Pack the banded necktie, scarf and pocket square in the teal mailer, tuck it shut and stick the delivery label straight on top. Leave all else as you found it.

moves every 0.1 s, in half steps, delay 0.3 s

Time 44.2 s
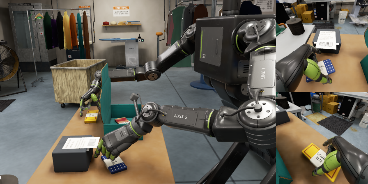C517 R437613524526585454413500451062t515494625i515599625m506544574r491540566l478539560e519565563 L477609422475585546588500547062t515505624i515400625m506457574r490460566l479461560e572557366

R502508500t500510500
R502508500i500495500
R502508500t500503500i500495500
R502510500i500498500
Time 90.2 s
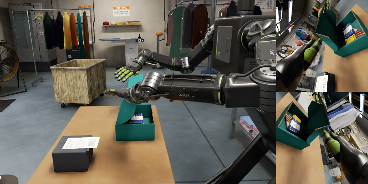C517 R483583543457588482472468409029t555604574i527643597m504653602r482645597l460623585e575566604 L486582437456588517532533411030t556396574i527357597m505347602r482355597l460377585e577538371

R489496475 L488496528t501500500e475498511
R489496477t500501500 L488496526e477498511
R490498481t502500500 L488496520t499499500
R495498487t499501500 L493496513
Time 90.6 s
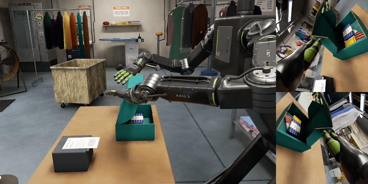C517 R482584537457588482472468409030t556603574i527643597m504653602r482645597l460623585e572567601 L485583443456588517532533411030t556397575i527357597m505347602r482355597l460377585e573539373

Rt498501500
R511504498t497501500 L512502503
R520510500 L522508503t501500500
R526512502 L526512502t501500499i500499500
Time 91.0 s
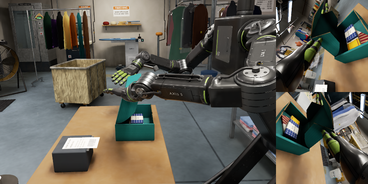C517 R480584534457588481473467409029t558603574i527643597m504653602r482645597l460623585e570568599 L482583447456588517532533411030t556396574i527357597m505347602r482355597l460377585e571540374

R524514501 L524516501
R522516501 L522518501t499499499i500500501
R520520500 L520520500t501500500i500501501
R516524499i501500499 L518522500t499500500
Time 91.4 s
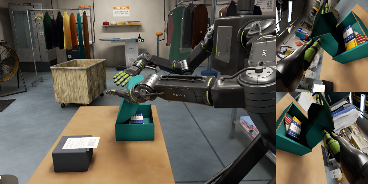C517 R484586534457588481473467409029t555604574i526643597m504653602r482645597l460623585e574569600 L486585447456588517532533411030t556396574i527356596m505347602r482355597l460377585e574540373

R515524499t500500501 L516524501t500500501i500502501
R514524501i501501499 L512524501t499500501i501500499
R510522500i501499501 L510522500
R506514501i500499501 L506514499t500501501i501500500
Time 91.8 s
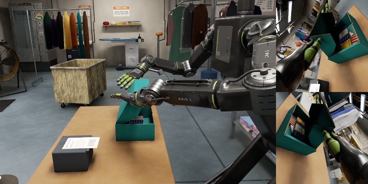C517 R487590534457588481473467410029t556604574i526643597m504653602r482645597l460623585e578570601 L490589447456588517532534411029t556396574i526357597m505347602r482355597l460377585e576541372

Rt499500500i501499501
R502500500i501499502 L500500500t499500500
Rt498501500 Lt497499500i501501502
R502500500i501499501 L500500500t498499500
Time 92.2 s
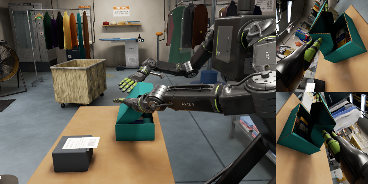C517 R489594534457588481473467410029t557603575i526643597m504653602r482645597l460623585e579571601 L492593447456588518532534411030t557397575i526356596m505347602r482355597l460377585e577542372

R504508501i501500500 L502508500
R506518501i501500500 L504518499t497499500i502500501
R506522501t499500500 L507522497498498500500t496498500
R505522503 L505522495i502500500
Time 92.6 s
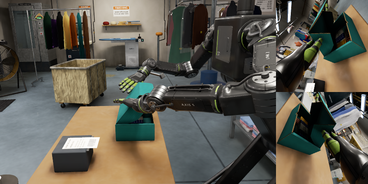C517 R489594534457588481473467410029t557603575i526643597m504653602r482645597l460623585e580571601 L491593447456588517531534411031t557397575i526357597m505347602r482355597l460377585e577542372

R505522507t498501500 L505522495i501500499
R502520509 L504520493
Rt497502500i501499502 Li501501501
R502502502t498501500 Lt499499500i501502502
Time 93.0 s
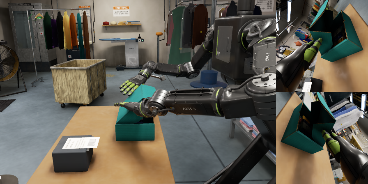C517 R490599535457588481473467410030t557603575i527644596m504653602r482645597l460623585e582572601 L493598446456588517532533411030t556396575i527356596m505347602r482355597l460377585e578544373

hold
Rt498501499i501497504 Lt497499499i501502503
R502500500t497501499i501496505 L498498498t496498499i500502503
Rt498501499i502495505 L490486490500498498500t498499499
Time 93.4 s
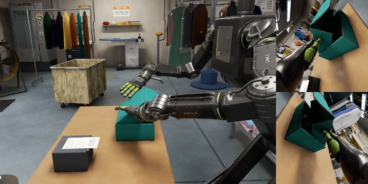C517 R490601536457588481473467410030t556603575i526645595m504653602r482645597l460623585e582572601 L493600446456588517532533411030t555396575i527356596m505347602r482355597l460377585e578545373

Rt497501499i502495505 L481474482502496492500
Rt498501499 L477468485504492482500t502501500i500500499
Rt497501500i502500500 L480472496506490473500t502501501i500499498
Ri503500499 L485480511507490467500t502501501e463484512
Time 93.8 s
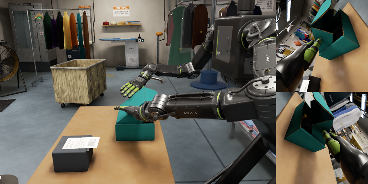C517 R490601536456588481473467410029t556604574i526643598m504653602r482645597l460623585e582572601 L491598444457589517533533412028t553395574i527358598m505347602r482355597l460377585e577544373

Rt498501500 L491488523509488465500
Rt498501500 L495494534509488465500
Rt497501500i502498502 L499500543507490467500t501500500
Rt498501500 L502504558508492465500
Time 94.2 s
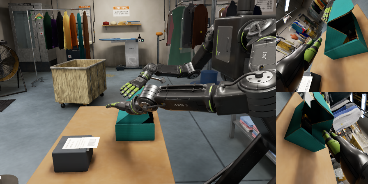C517 R490601536457588481472467410029t554604574i527643597m504653602r482645597l460623585e582572601 L488594444475595519546529416029t555396574i527357597m505347602r482355597l460377585e570541375

Rt499500500i501498502 L505510571508492465500
L507512573506492464500t497499500
Rt501500500i501498502 L508508569505490466500
Ri501499502 L509504565506490464500e456500544
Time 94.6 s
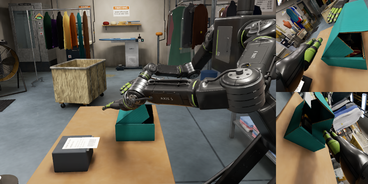C517 R490601536457588481472467410028t553605574i527643596m504653602r482645597l460623585e582572601 L488595455499597524559520422030t557397574i527357597m505347602r482355597l460377585e561542382

Rt501500501 L509500563503488466500t501501500
Rt502499500 L510502559503488468500t502501500
Ri501499502 L511508555504488470500
Rt497501500i500499501 L512520537504492480500
